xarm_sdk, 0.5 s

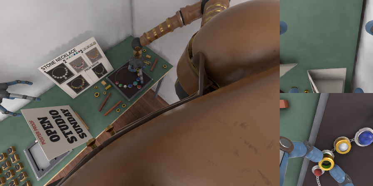R 532 -362 38, 0 0 -100, 35 94 0, 25, tips 0 -22 163, 124 0 173, 0 22 162, -124 0 173. L 737 417 168, 2 -20 -98, 68 72 -13, 190, tips 0 105 179, 105 0 179, 0 -105 179, -105 0 179. Base. Camera 84 -36 810, 31 -25 -92, -61 -79 0
right.set_servo_cartesian([531.8, -362.5, 38.2, 179.9, -0.1, 159.5])
right.set_gripper_position(108)
right.move_thumb(0.0, -22.4, 162.6)
right.move_index(124.0, -0.1, 172.7)
right.move_middle(0.0, 22.0, 162.3)
right.move_ring(-124.1, -0.1, 172.8)
left.set_servo_cartesian([737.3, 417.4, 167.6, -172.2, 8.9, 137.7])
left.set_gripper_position(828)
left.move_thumb(0.0, 105.0, 179.0)
left.move_index(104.9, 0.0, 178.8)
left.move_middle(0.0, -104.9, 178.8)
left.move_ring(-104.9, 0.0, 178.8)
base.move(0.0, 0.0, 0.0)

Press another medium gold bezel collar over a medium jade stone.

right.set_servo_cartesian([532.4, -362.2, 28.5, 179.9, 0.0, 159.5])
right.set_gripper_position(91)
right.move_thumb(0.0, -21.0, 161.5)
right.move_index(134.0, -0.1, 166.8)
right.move_middle(0.0, 20.0, 161.5)
right.move_ring(-134.5, -0.1, 166.7)
left.set_servo_cartesian([737.2, 417.1, 167.8, -172.2, 8.9, 137.7])
left.set_gripper_position(827)
left.move_thumb(0.0, 105.1, 179.0)
left.move_index(104.8, 0.0, 179.3)
left.move_middle(0.0, -104.8, 179.3)
left.move_ring(-104.8, 0.0, 179.3)
base.move(0.0, 0.1, 0.0)
